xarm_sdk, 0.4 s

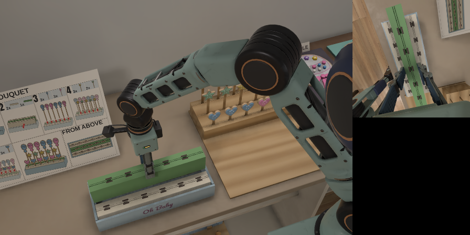R 421 362 157, 1 -1 -100, 100 1 1, 39. Base. Camera -210 452 1095, 62 -18 -76, -32 -95 -3
arm.set_servo_cartesian([421.1, 362.4, 156.9, 179.3, 0.4, 90.4])
arm.set_gripper_position(242)
base.move(0.0, 0.0, 0.0)

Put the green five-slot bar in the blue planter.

arm.set_servo_cartesian([420.8, 361.2, 154.9, 179.3, 0.3, 90.5])
arm.set_gripper_position(187)
base.move(-0.1, 0.0, 0.0)
